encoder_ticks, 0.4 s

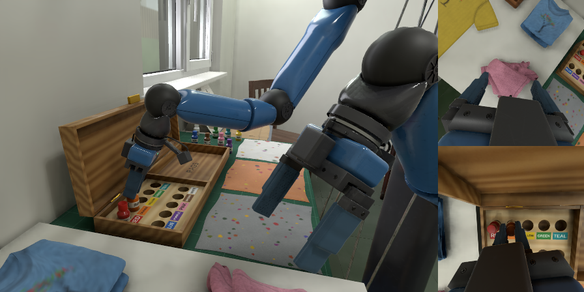R joints -14 31 72 -11 -86 34, 670 -111 75, 32 -12 -94, -35 -94 0, 19. L joints 8 4 132 5 -104 -7, 501 260 195, 52 0 -85, -1 -100 0, 94. Torso joints 640. Base. Camera 670 500 391, -30 -90 -33, -95 31 4
1886,2397,2867,1919,1069,2434,19,2144,2088,3551,2102,861,1974,94,640,0,0,2048

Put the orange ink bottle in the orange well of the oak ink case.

1885,2395,2850,1919,1088,2438,14,2144,2088,3551,2102,861,1974,94,640,0,0,2048
